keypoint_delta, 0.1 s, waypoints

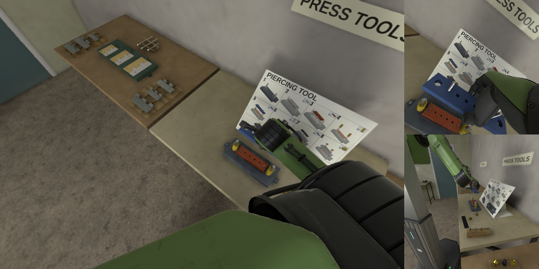R 239 606 329, 0 100 0, 68 0 73, 41, tips 15 18 124, 24 75 125, 7 75 125, -10 43 56. Base. Camera 824, 0 86 51, 100 0 0

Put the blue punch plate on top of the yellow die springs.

R500497498509501511489500490t504541484i498478494m499480493r500499500 B502500521
